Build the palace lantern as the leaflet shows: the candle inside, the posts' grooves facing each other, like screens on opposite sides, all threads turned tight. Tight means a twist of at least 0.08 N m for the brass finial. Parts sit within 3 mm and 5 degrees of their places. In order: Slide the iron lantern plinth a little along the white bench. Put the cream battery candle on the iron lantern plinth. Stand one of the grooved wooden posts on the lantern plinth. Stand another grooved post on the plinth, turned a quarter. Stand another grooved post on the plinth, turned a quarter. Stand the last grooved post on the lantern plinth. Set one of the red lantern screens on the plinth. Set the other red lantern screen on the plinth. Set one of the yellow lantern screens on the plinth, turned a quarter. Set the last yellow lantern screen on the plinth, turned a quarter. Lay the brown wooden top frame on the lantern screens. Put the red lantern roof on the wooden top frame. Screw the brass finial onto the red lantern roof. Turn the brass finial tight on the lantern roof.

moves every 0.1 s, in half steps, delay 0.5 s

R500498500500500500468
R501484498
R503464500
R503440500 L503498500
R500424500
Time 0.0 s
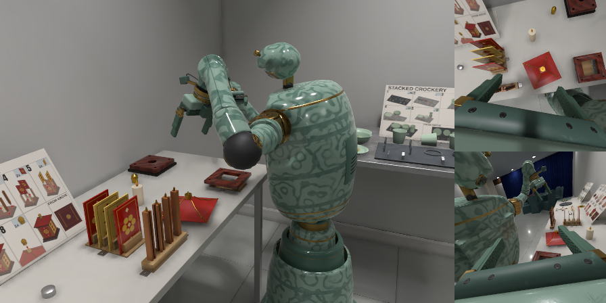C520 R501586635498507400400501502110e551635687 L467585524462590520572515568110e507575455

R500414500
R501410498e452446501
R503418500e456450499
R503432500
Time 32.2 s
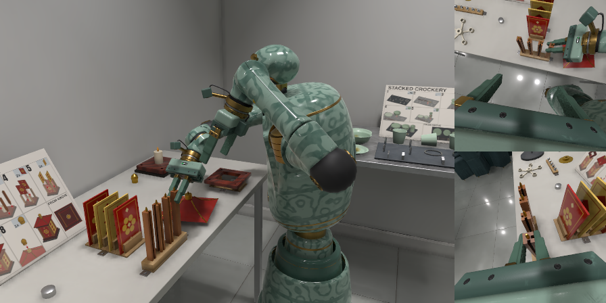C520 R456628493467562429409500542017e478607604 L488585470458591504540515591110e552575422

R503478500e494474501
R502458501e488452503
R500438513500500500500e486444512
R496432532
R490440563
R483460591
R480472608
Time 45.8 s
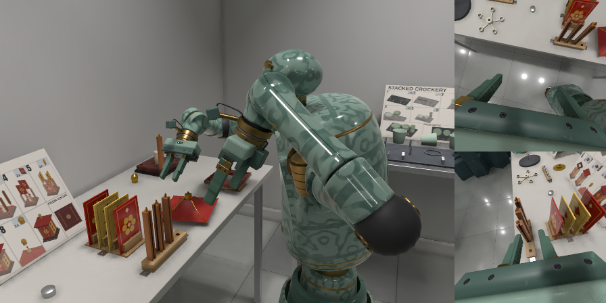C520 R453614500467562429409500542033e491603604 L494585417458591503539515591110e558575369

hold
R499518489
R494538475
R490552467498502499500
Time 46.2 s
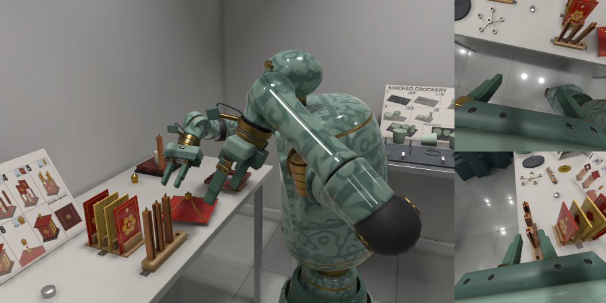C520 R455615492467562428409500541033e488603599 L494585417458591504539515591110e558575369

R488550463
R490540467
R489526474500500500500
R495514486
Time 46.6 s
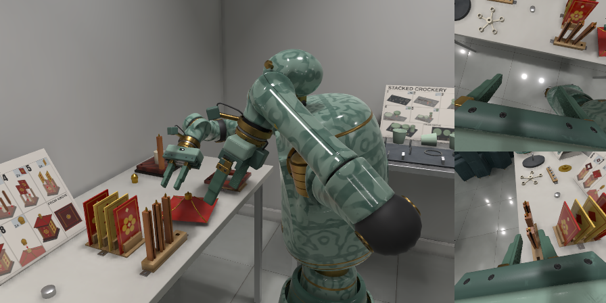C520 R454617491467562428409500541033e488604598 L494585417458590504539515591110e558575369

R498504496
hold
hold
R501498498500500500467
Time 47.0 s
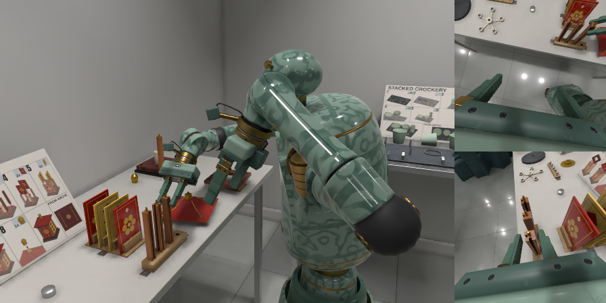C520 R452627484467561428409501542033e488610592 L494585417458591504539515591110e558575369

hold
R502500501
hold
hold
hold
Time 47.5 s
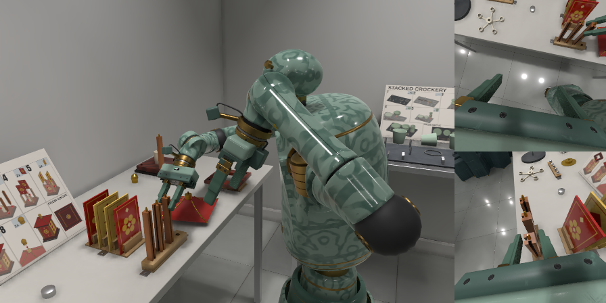C520 R451628482467561428409501542033e487611590 L494585417458591504539515591110e558575369

R502480501
R502460501
R501438508500502500500
R497430523502506501500
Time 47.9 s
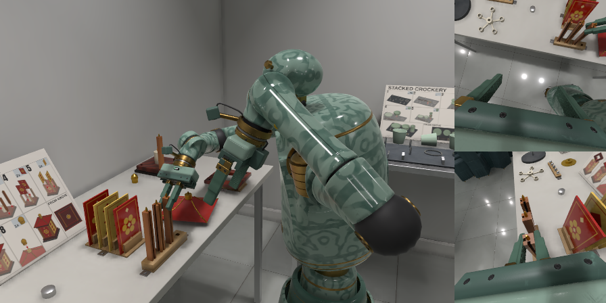C520 R451628482467561428409501542017e487611590 L494585417458590504539515591110e558575369

R493436555503514500500
R492452587501520498500
R493464605501524498500
R495472612501526498500
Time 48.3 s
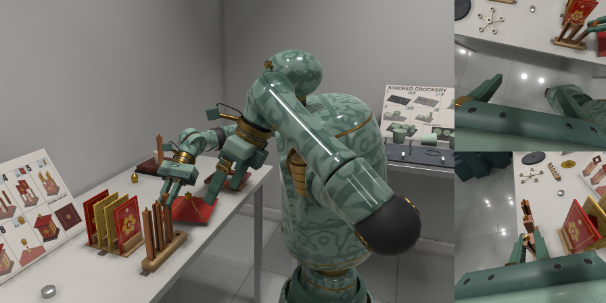C520 R451624483467561428409501542017e487609590 L494585417458591504539515591110e558575369

R498474612504528498500
R503474611504528498500
R509472610502526497500
R514468609502526497500
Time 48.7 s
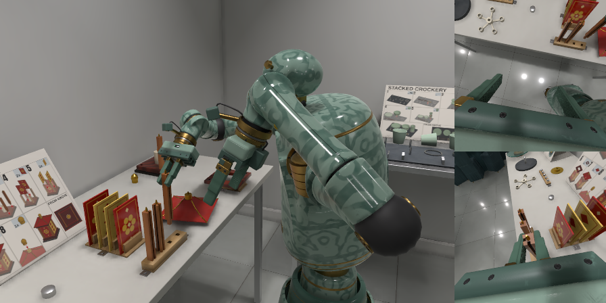C520 R450612493461562432413500550017e487601597 L494586417458591504539515591110e558575369

R520464609502526497500
R525460605502524497500
R527458603501524496500
R528456602501524496500
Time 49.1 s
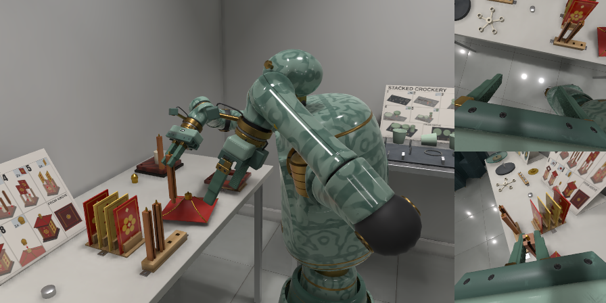C520 R450606516449564442425500566017e495597613 L494585417458590504539515591110e558575369

R527458603502526497500
R524460607502526497500
R517468609501526496500
R510474611501528496500
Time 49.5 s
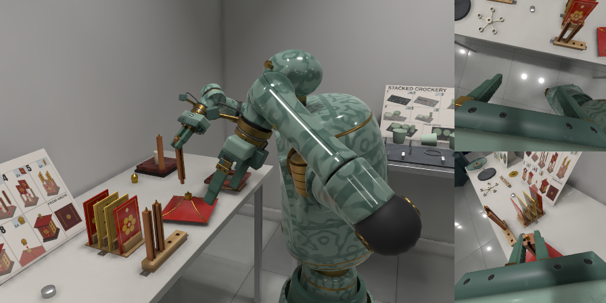C520 R454599538441565452438501578017e508591627 L494585417458590504539515591110e558575369

R500486616501530498500
R490498615500530500500
R476512613500530500500
R467522608500530503500
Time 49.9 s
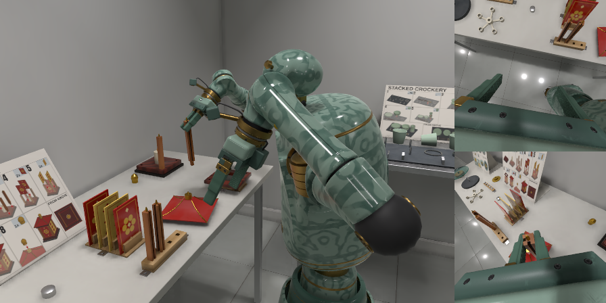C520 R459590559435567464453502588017e524586637 L494585417458590504539515591110e558575369

R457532603502530504500
R452540599502530504500
R448544594502528504500
R446548590502528504500
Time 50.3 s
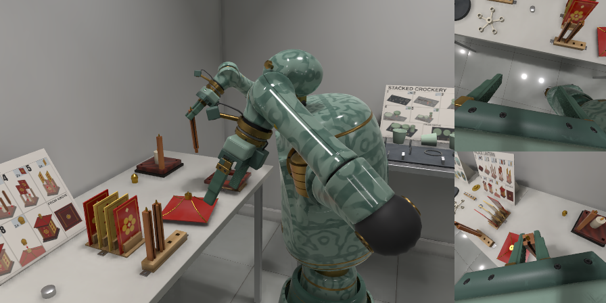C520 R460587583430568477471502596017e540584643 L494585417458590504539515591110e558575369

R445548589502526504500
R445550589501526506500
R445550589501526506500e480508497
R445550589502526504500e474512495
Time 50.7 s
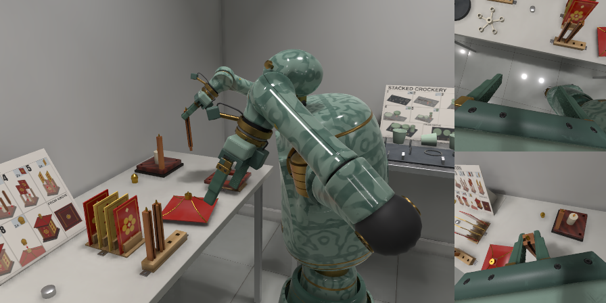C520 R451593604426567492492502600017e548585645 L494585417458590504539515591110e558575369

R446544590504528505500
R449544589502528504500
R456536587503526502500
R464528583503524502500
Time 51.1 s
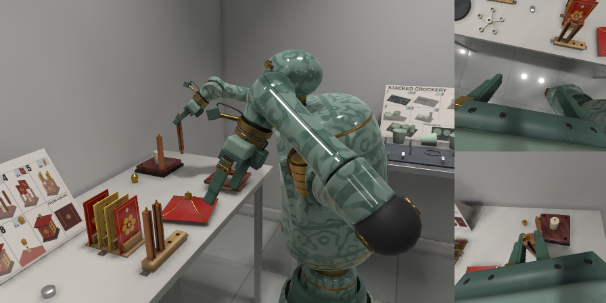C520 R440603623424565507510501599017e547587644 L494585417458590504539515591110e558575369

R476518567503520502500
R485508552502514501500
R492502530500508500500
R496500515
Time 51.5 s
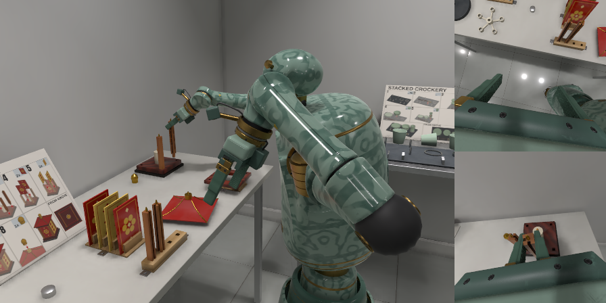C520 R429613642425563522529501596017e541590643 L494585417458590504539515591110e558575369

R499500504502502501500
hold
hold
hold
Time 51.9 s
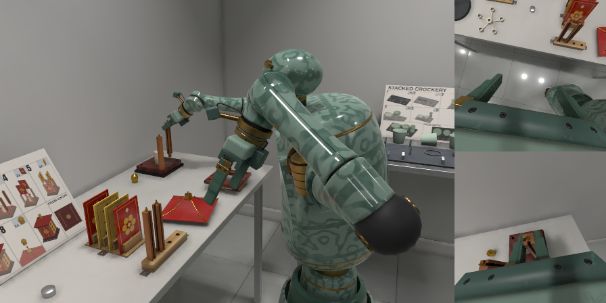C520 R424617656428562533542500591017e535593641 L494585417458590504539515591110e558575369

hold
hold
hold
R483500509
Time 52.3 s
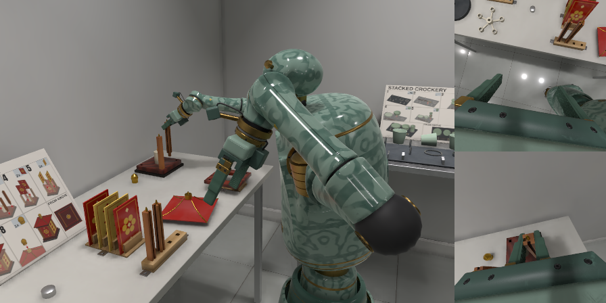C520 R423617658429561535543499590017e534593641 L494585417458590504539515591110e558575369

R463500519
R447502527
R441500531
R443500532
R451502528
R465510519
R481516511500500500500
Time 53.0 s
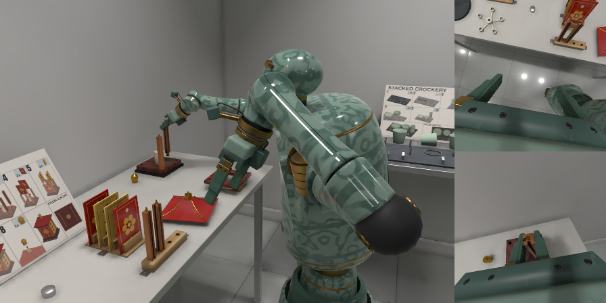C520 R420618660429561534543500590017e530594640 L494585417458590504539515591110e558575369

R494510505
hold
hold
hold
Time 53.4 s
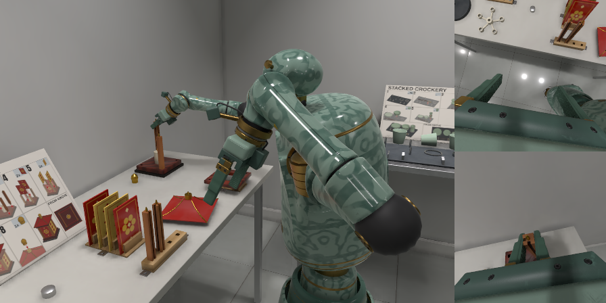C520 R408618666429561534543500590017e517595633 L494585417458590504539515591110e558575369

R500504500
R499508502
R499510502
R502508501
R501510498
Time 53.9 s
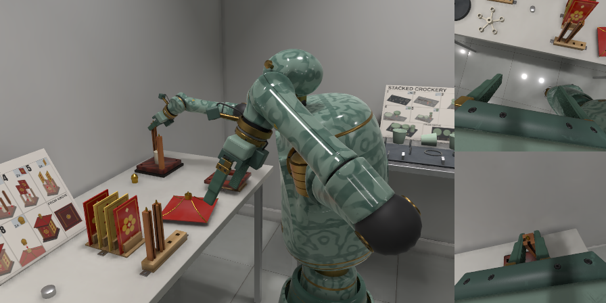C520 R406621668429561534543500590017e514596631 L494585417458590504539515591110e558575369

R501510498
R500510500
R500508500
R501508498
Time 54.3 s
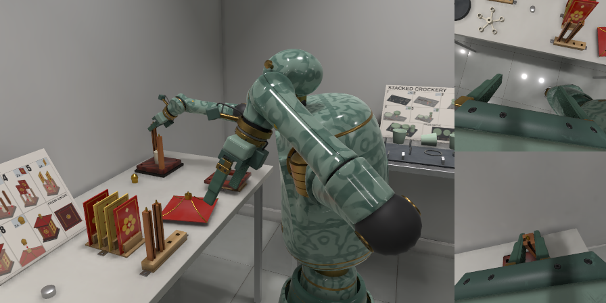C520 R405622668429561534543500590017e514596631 L494585417458591504539515591110e558575369

R501510498
R501510498
R500510500
R500512500
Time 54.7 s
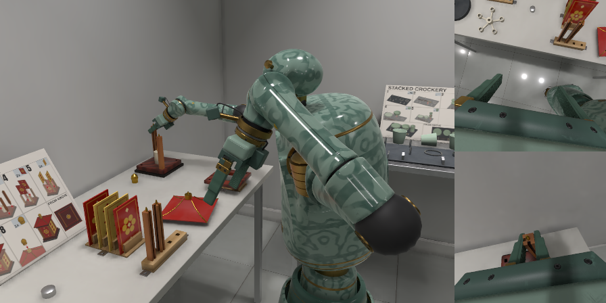C520 R405624668429561534543499590017e514597631 L494585417458591504539515591110e558575369

hold
hold
R499502502
hold
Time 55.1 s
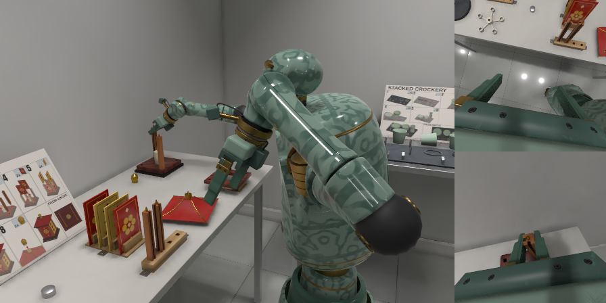C520 R405626668429561535543499590017e514598631 L494585417458590504539515591110e558575369

R499502502500500500500
hold
R500498500500500500500
hold
hold
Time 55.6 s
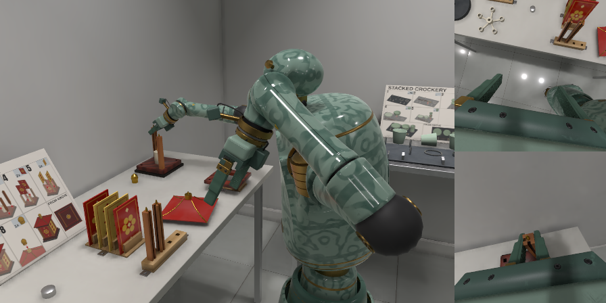C520 R405626668429561535543499590017e514598631 L494586417458590504539515591110e558575369

hold
hold
R502500501500500500516
hold
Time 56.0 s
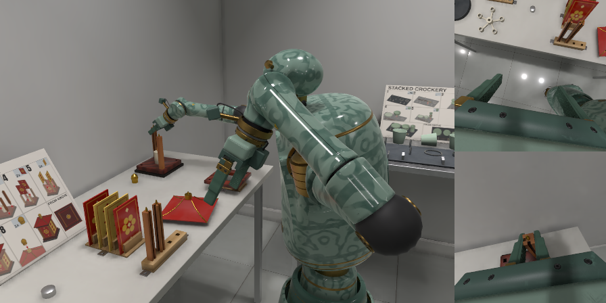C520 R405626668429561535543499590017e514598631 L494585417458590504539515591110e558575369

hold
hold
R508494496
R519486489499500502500
R533472483
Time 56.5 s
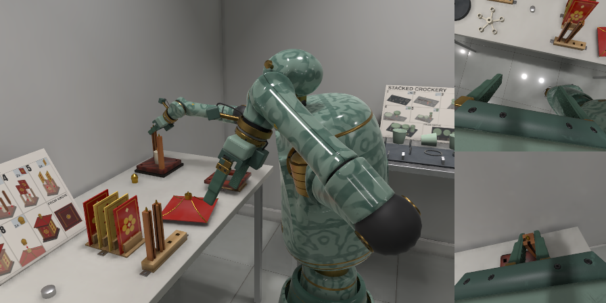C520 R405626668429561535543499590017e514598631 L494585417458591504539515591110e558575369

R544454478
R546446462500496500500
R544446436500488500500
R540456412500480500500
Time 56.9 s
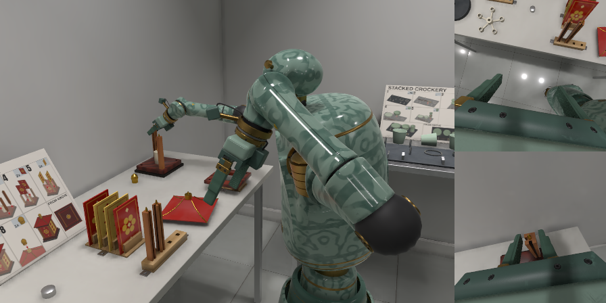C520 R406626668429561535543499590033e515598631 L494585417458591504539515591110e558575369

R533468397498474499500
R527480389498470499500
R520486385498468499500
R519492383498468499500
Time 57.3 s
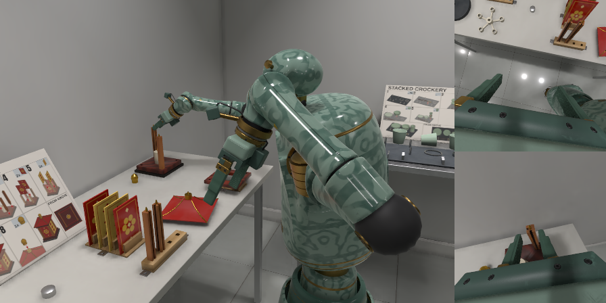C520 R414618663428561534543500590033e524595637 L494585417458591504539515591110e558575369

R517494382498468499500
R517498382500468500500
R516498381500468500500
R517500382500470500500
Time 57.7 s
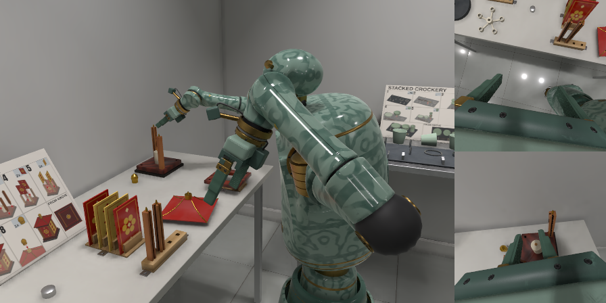C520 R421611643424561522527500596033e533593641 L494585417458591504539515591110e558575369

R517502382498470499500e480502493
R519504383498470499500
R520502385500472500500
R523504384500474500500
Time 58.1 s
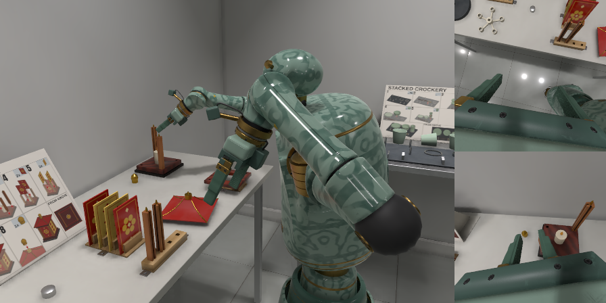C520 R424610619421561505506500600033e533593641 L494585417458591504539515591110e558575369

R522504386498474499500
R522506386498474499500
R525504385500474500500
R525502385500474500500
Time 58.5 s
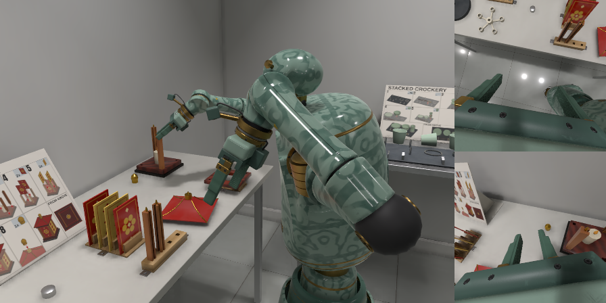C520 R427610595422561488485500599033e530594639 L494585417458591504539515591110e558574369

R525500388500472500500e450504467
R526500387500472500500e448502463
R528500388500472500500
R528498388498472499500
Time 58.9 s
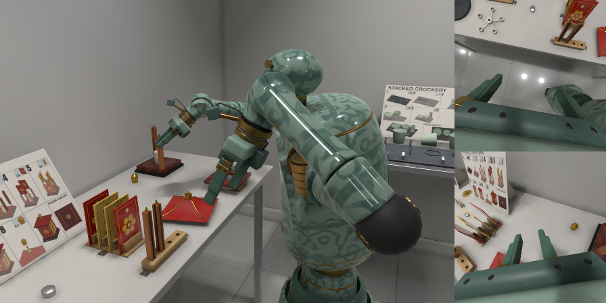C520 R432611571426562474467500594033e521597635 L494585417458591504539515591110e558574369

R528496388498472499500
R528494388500470500500
R528492388500470500500
R528494388500470500500
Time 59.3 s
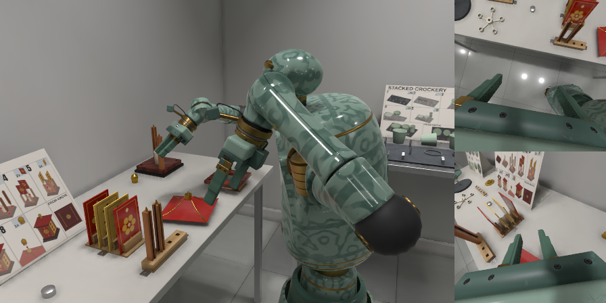C520 R437612547432562460449500586033e511598628 L494585417458591503539515591110e558575369

R527494389500470500500
R527498389500470500500
R527504389500470500500
R521516393498472499500
